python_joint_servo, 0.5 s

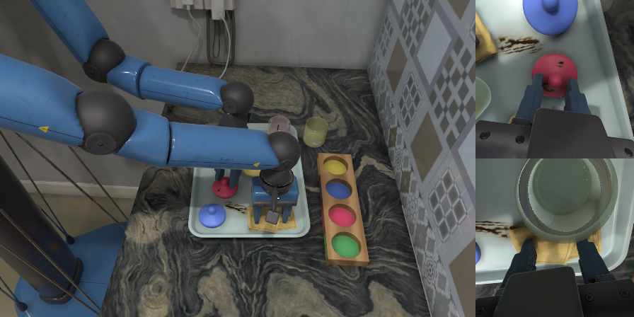R joints -17 46 25 0 -73 -80, 624 -47 18, -2 0 -100, 99 12 -2, 54. L joints -16 19 74 12 -96 -102, 513 45 35, -10 -18 -98, -88 48 0, 32. Torso joints 799. Base. Camera 588 -517 752, -6 66 -75, 100 8 -1
right.servo_j([-0.299, 0.802, 0.442, 0.004, -1.267, -1.391])
right.gripper.move(0.054)
left.servo_j([-0.279, 0.339, 1.285, 0.205, -1.671, -1.775])
left.gripper.move(0.032)
torso.move(0.799)
base.move(0.000, 0.000, 0.000)

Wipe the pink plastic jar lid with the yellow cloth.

right.servo_j([-0.296, 0.819, 0.397, 0.008, -1.247, -1.395])
right.gripper.move(0.034)
left.servo_j([-0.279, 0.343, 1.279, 0.205, -1.668, -1.776])
left.gripper.move(0.000)
